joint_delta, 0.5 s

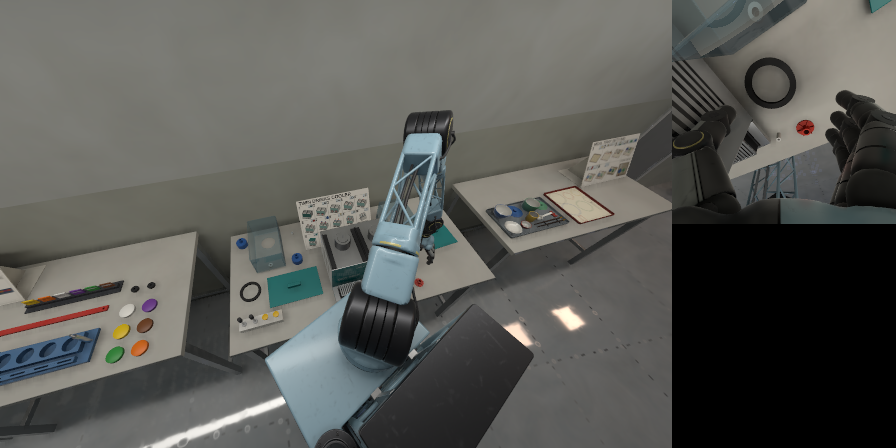R joints 57 65 -17 106 55 18 26, 246 -565 118, -1 1 -100, -82 -58 1, 132, tips 0 -79 175, 30 76 178, 0 76 178, -30 76 178. Torso joints 752. Base. Camera 0 156 1158, 49 -39 -78, -62 -79 0

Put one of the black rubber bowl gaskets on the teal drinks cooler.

R471548495469578497640501t500500500i500501500m500501500r500500500 B500500500
